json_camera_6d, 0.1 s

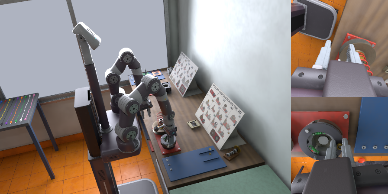R 166 294 1592, 12 85 52, 39 44 -81, 15. L 5 139 1783, 12 84 52, 92 -29 26, 39. Base. Camera 1188, -11 -84 -53
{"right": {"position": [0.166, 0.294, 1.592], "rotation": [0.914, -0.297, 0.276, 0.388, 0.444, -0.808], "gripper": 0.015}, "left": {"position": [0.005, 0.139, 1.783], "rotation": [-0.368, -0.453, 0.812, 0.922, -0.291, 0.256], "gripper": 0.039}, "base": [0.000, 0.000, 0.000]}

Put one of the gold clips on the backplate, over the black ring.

{"right": {"position": [0.166, 0.295, 1.593], "rotation": [0.914, -0.299, 0.275, 0.388, 0.445, -0.807], "gripper": 0.000}, "left": {"position": [0.005, 0.139, 1.783], "rotation": [-0.368, -0.452, 0.812, 0.922, -0.291, 0.256], "gripper": 0.039}, "base": [0.000, 0.000, 0.000]}
